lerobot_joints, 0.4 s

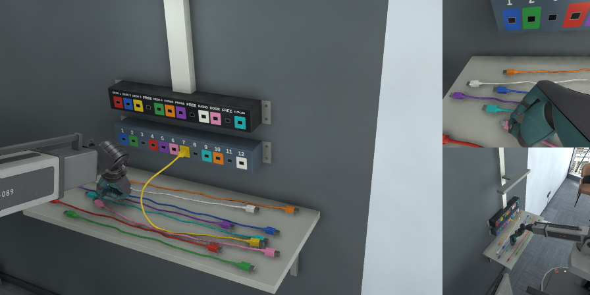R joints -2 73 97 32 -53 14, 661 145 34, -23 63 -74, 91 -12 -39, 0, tips 16 42 119, 17 54 120, 6 35 84, -9 30 75, -18 31 67. Torso joints 688. Base. Camera -254 -810 820, 76 45 -46, 49 -87 -5
{"j1.pos": -2.1, "j2.pos": 72.8, "j3.pos": 97.3, "j4.pos": 31.6, "j5.pos": -52.5, "j6.pos": 13.7, "grip.pos": 0, "thumb_x.pos": 16.1, "thumb_y.pos": 41.6, "thumb_z.pos": 118.8, "index_x.pos": 17.1, "index_y.pos": 53.8, "index_z.pos": 120.2, "middle_x.pos": 6.2, "middle_y.pos": 35.1, "middle_z.pos": 84.1, "ring_x.pos": -8.5, "ring_y.pos": 30.5, "ring_z.pos": 75.4, "little_x.pos": -17.6, "little_y.pos": 31.3, "little_z.pos": 67.2, "t1.pos": 688.2, "forward.pos": 0.0, "left.pos": 0.0, "turn_left.pos": 0.0}

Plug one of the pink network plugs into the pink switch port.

{"j1.pos": -2.2, "j2.pos": 72.4, "j3.pos": 105.3, "j4.pos": 30.7, "j5.pos": -53.5, "j6.pos": 16.1, "grip.pos": 3, "thumb_x.pos": 14.4, "thumb_y.pos": 31.9, "thumb_z.pos": 122.6, "index_x.pos": 15.3, "index_y.pos": 62.8, "index_z.pos": 122.5, "middle_x.pos": 6.2, "middle_y.pos": 36.0, "middle_z.pos": 86.6, "ring_x.pos": -8.7, "ring_y.pos": 31.1, "ring_z.pos": 78.2, "little_x.pos": -18.0, "little_y.pos": 32.7, "little_z.pos": 71.2, "t1.pos": 688.2, "forward.pos": 0.1, "left.pos": 0.0, "turn_left.pos": 0.0}
